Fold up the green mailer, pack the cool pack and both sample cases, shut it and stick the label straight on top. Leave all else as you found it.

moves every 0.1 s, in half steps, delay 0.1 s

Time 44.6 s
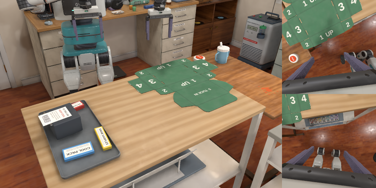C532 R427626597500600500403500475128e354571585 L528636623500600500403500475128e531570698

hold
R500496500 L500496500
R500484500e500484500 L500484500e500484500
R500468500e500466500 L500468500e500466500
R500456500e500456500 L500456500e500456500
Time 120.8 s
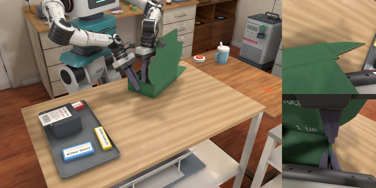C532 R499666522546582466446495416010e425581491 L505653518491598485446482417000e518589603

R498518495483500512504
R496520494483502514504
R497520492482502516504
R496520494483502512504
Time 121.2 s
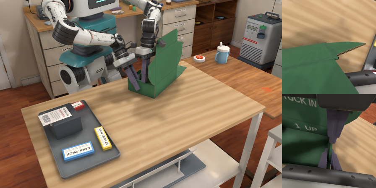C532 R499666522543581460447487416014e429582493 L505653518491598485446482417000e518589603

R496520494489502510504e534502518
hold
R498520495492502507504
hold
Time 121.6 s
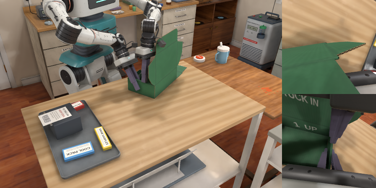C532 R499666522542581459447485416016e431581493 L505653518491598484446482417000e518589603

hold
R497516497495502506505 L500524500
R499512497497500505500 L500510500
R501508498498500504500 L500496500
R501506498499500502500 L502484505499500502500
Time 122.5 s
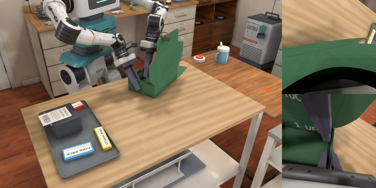C532 R499665522544581461448487416014e429581493 L509649530480591465451459423000e532595623

L500516572466498515500
R497504497496500505505 L490528570470496513500
L474536565478496510500
L462538559486498507500
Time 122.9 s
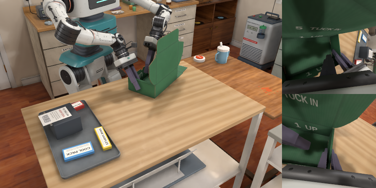C532 R499665522544581461448488416014e429581492 L506654543474581447457441432000e535606653

R498506495 L465526539492500503500
L478510519
R498506495495502506505 L490504507
L499502502
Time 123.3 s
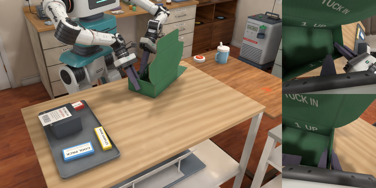C532 R499666522544581461447488416014e429581493 L501657549474578444457438434000e534609660

L524500487499498497500
L558496465497492492500
L579494448493484481500
L580498440488478473500
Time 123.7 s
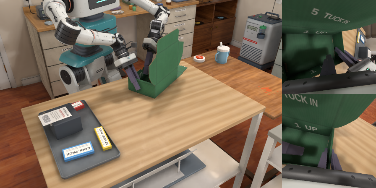C532 R499666522544581461447488416014e429581493 L513656540486578439457440433000e534609656

L576502440489480475500e498500466
L572508445494488484500
L552506458497494492500
L527502479
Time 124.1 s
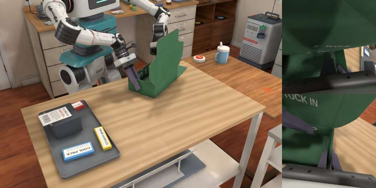C532 R499666522544581461447488416014e429581493 L526657530499576436456442432000e534609649

L512500492
L503498499
L476480504511506505500
L445460510528514511500
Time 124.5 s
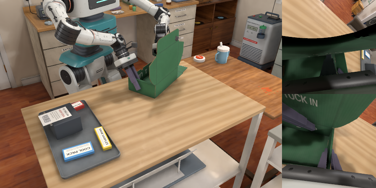C532 R499666522544581461447488416014e429581493 L525655530497578438456443431000e534607647

L435458492541518510500
L442470469549518509500
L443486452547512502500
L441500446545508492500
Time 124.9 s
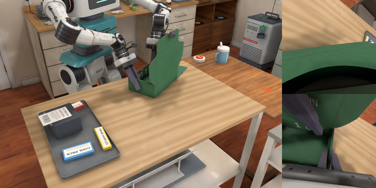C532 R499666522544581461447488416014e429581493 L512649524486594468450466421000e530595620

L455506459534504489500
L475504478517502492500
L495504491506500496500
L501502498
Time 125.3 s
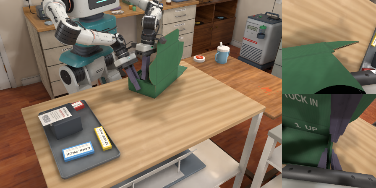C532 R499666522544581461447488416014e429581493 L505649518491599486447483417000e518588603

hold
hold
L500502500
hold
hold
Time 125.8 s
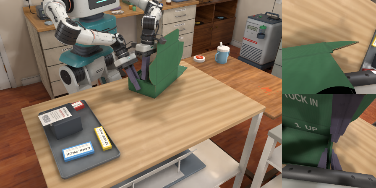C532 R499666522544581461447488416014e429581493 L505649518491599485447483417000e518588603

L501502498
hold
hold
L502502505
L519496535494500504500e544508547
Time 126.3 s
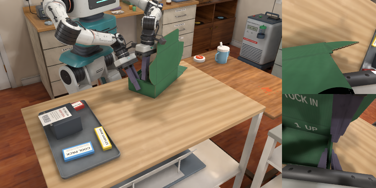C532 R499666522544581461447488416014e429581493 L505650518491598485447483417000e518588603

L534492569488502508500
L541494587490502508500
L540500589493502506500
L538508590
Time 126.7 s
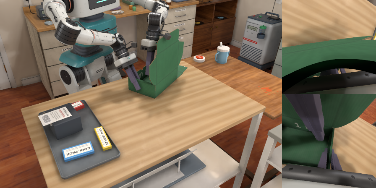C532 R499666522544581461447488416014e429581493 L512648533487597478447475419000e533593624

L535516591502500501500
L531524591504500500500
L523534590507500499500e518508576
L506552578509500495500e508510559
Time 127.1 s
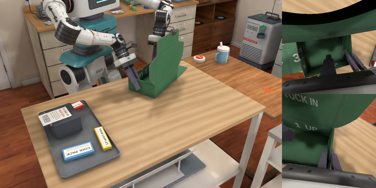C532 R499666522544581461447488416014e429581493 L519653553487597479447475419000e539596644

L488568560509500495500
L477572545509500495500
L478566529506500496500
L489550515
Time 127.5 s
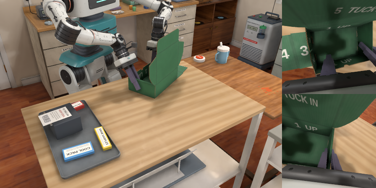C532 R499666522544581461447488416014e429581493 L516667566491598484446482418000e537602650

L497532505502500501500
L499514502
hold
hold
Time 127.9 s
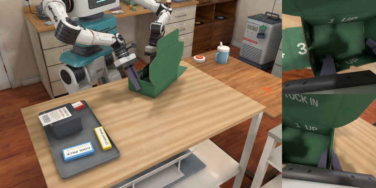C532 R499666522544581461447488416014e429581493 L515672567491598485446482418000e537603651

L499512502497498492500
L499510502491498485500
L501512503490496484500
L499512502492496488500
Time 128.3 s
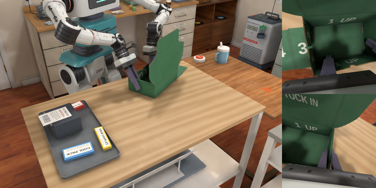C532 R499666522544581461447488416014e429581493 L515671567501598478446483418000e537604653

L499512502496498494500
L499512502497498497500
hold
L499512502499500497500
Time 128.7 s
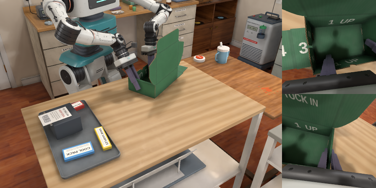C532 R499666522544581461447488416014e429581493 L515671567503597478446483418000e537604654

hold
hold
L505476476485498504500
L510442445473498512500
L512440413460496515500e505492509
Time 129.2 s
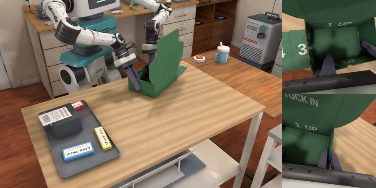C532 R499666522544581461447488416014e429581493 L516665561498595468447472420000e537603655

L511460395455494517500e495510502
L510472388453494516500e485528495
L508478387454494514500e481534485
L512486389461494513500
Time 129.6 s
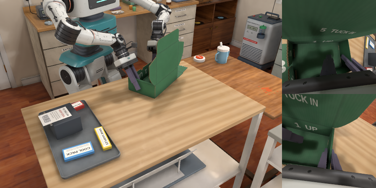C532 R499666522544581461447488416014e429581493 L518658537490578439456441432000e535608653

L516494397468494512500
L515498434481496507500
L513498473
L511498490
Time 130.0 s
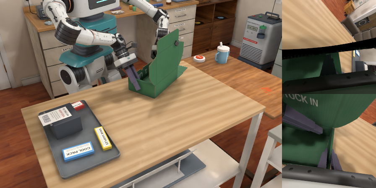C532 R499666522544581461447488416014e429581493 L521657523487568428461430441000e532611647

L510500493
hold
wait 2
L505500498
L508500497
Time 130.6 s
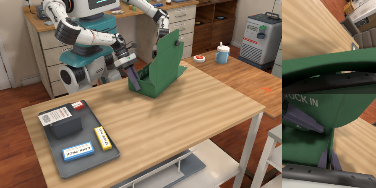C532 R499666522544581461447488416014e429581493 L522657522487568428461429441000e532611646

hold
hold
hold
R495504497493500506508 L505500498
L504500500
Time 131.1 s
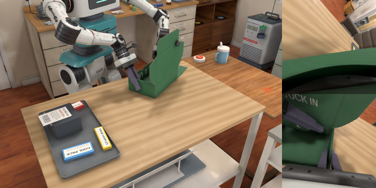C532 R500666522544581461448488416014e429581493 L522657522487568428461429441000e532611646

hold
hold
hold
hold
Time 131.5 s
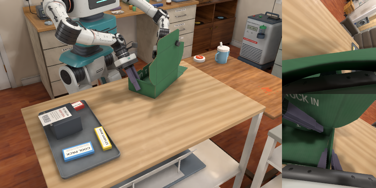C532 R499666522543581460448487416015e430581493 L522657522487568428461429441000e532611646

hold
L487484509516508499500
L469466519534514498500
L458466509543516498500
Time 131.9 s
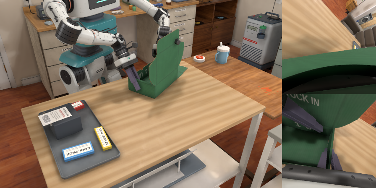C532 R499666522543581460448486416015e430581493 L519653524484576437457437435000e534606641

L460476495544514496500
L463482485545510494500
L462486482544508491500
L459498479542506486500
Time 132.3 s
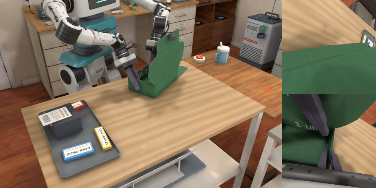C532 R499666522543581460448486416015e430581493 L511649522483593468449464422000e529593618

L461512480538504484500
L477520487523502489500
L495528496
R499506497 L503534499
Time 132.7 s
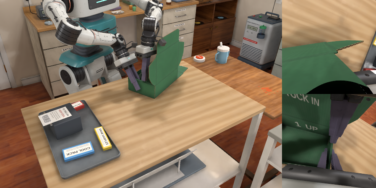C532 R499666522543581460448486416015e430581493 L505653519491599486445483418000e518588603

R499510497 L500534500e498510499
L502538501
hold
hold
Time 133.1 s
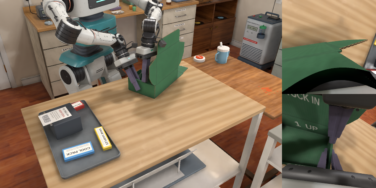C532 R499666522543581460448486416016e430581493 L505653519490598485445482418000e519588603

hold
hold
R499506497498502504492
hold
hold
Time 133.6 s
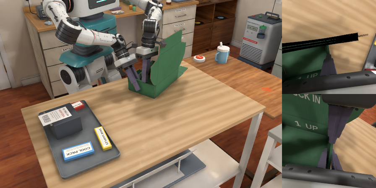C532 R499666522543581460447486416015e430581493 L505653519490598485445482418000e519588603

hold
R499508497 L501540498
R497510497 L499544497
L501546498
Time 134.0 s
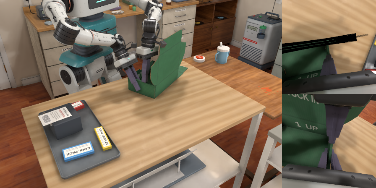C532 R499666522544581462447489416013e428581492 L505653519490598485445482418000e519588603

hold
hold
L501536498
L501526498
L501518498
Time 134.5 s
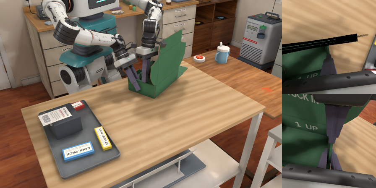C532 R499666522544581462447489416013e428581492 L505653519490598485445483418000e519588603

L499508497
hold
L499508497
hold
hold
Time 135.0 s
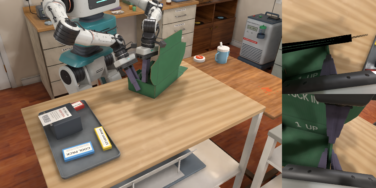C532 R499666522544581462447489416013e428581492 L505653519491599486445483418000e519588603

R499508497493500506510
R501506498496500505509
R501504498498500504500
R501502498498500504500
R503498499
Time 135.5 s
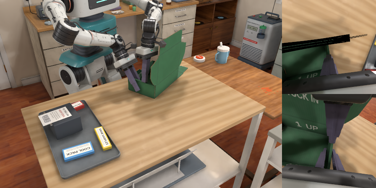C532 R499667522545582463448491415022e428581492 L505653519491599486445483418000e519588603

hold
R500500500
hold
hold
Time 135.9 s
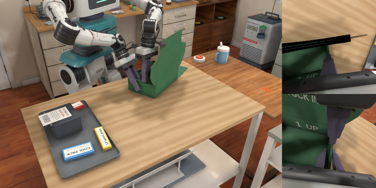C532 R499666522544582463448489415022e428581492 L505653519491599485445483418000e519588603

hold
hold
hold
R498502499
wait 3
L500516500
L500526500
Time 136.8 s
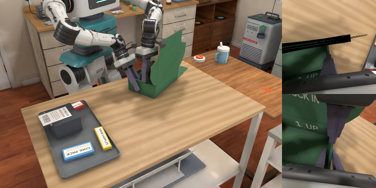C532 R499666522544582463448489415022e428581492 L505653519491598485445483418000e519588603

L502534501
L502542501
L502542501
hold
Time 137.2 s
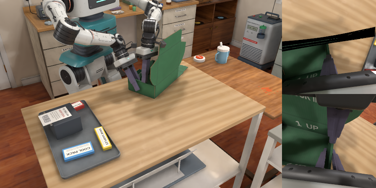C532 R499666522544581462448489415022e428581492 L505654518490598484445481418000e518589603

L503540503
hold
hold
L503514503
L507486510
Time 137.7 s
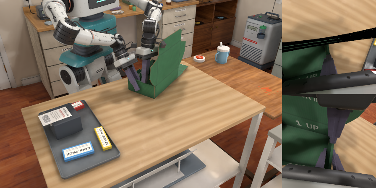C532 R499667522544582462448489415022e428581492 L505654519490598485445482418000e519589603

L521462536503500497500
L541448569504500495500e557476553
L556468594505500498500e567488579
L563492608505500498500e566498592
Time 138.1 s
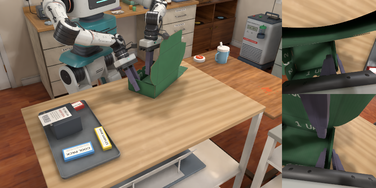C532 R499666522544582463448489415022e428581492 L515646535493599488445486418000e529586614

L567500612505500498500
L568500615505500498500
L566500614505500498500
L566502614505500498500
